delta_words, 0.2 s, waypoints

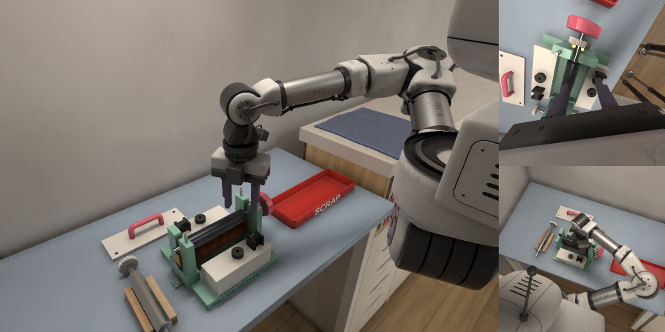R -17 404 533, -1 100 -1, 95 0 -30, 48. Base. Camera 555, 0 50 87, 100 0 0

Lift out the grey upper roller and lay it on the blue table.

R left 11 down 12 away 13 cw 22 B500500500
